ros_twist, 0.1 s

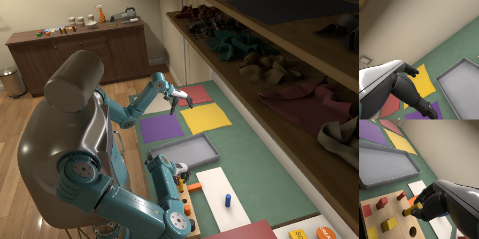R 368 -5 109, 1 0 -100, 88 47 1, 11, tips 15 33 125, 21 59 125, 4 60 125. L 460 360 243, 0 -1 -100, -97 -26 0, 96, tips 15 12 123, 21 -106 124, 4 -106 125. Base. Camera 265 -756 1033, 13 79 -60, 98 -20 -6

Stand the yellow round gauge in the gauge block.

right_twist: {linear: {x: -0.005, y: 0.001, z: -0.018}, angular: {x: 0.08, y: -0.08, z: 0.00}}
right_gripper: {position: 0.000}
right_thumb: {thumb_x: 0.000, thumb_y: 0.000, thumb_z: 0.000}
right_index: {index_x: 0.000, index_y: 0.000, index_z: 0.000}
right_middle: {middle_x: 0.000, middle_y: 0.000, middle_z: 0.000}
left_twist: {linear: {x: 0.000, y: 0.000, z: 0.000}, angular: {x: 0.00, y: 0.00, z: 0.00}}
left_gripper: {position: 0.096}
left_thumb: {thumb_x: 0.000, thumb_y: 0.000, thumb_z: 0.000}
left_index: {index_x: 0.000, index_y: 0.000, index_z: 0.000}
left_middle: {middle_x: 0.000, middle_y: 0.000, middle_z: 0.000}
cmd_vel: {linear: {x: 0.000, y: 0.000}, angular: {z: 0.00}}
